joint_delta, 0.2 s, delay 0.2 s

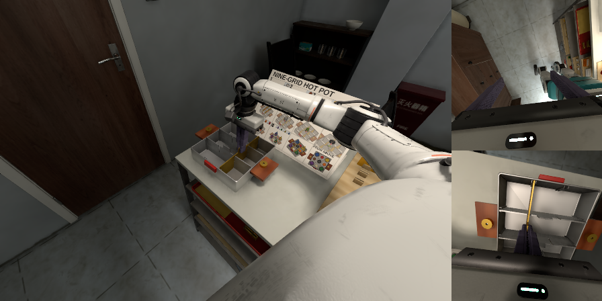R joints 58 51 -55 79 -111 95 -81, 520 -382 86, 0 0 -100, 98 21 0, 3. L joints -1 130 40 101 -40 111 -144, 301 321 496, 0 0 -100, 0 -100 0, 128. Torso joints 403. Base. Head -34 45. Camera 138 -46 574, 59 -40 -70, -57 -82 0

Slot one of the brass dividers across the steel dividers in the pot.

R497500500498501497500513 B500500500 E501500
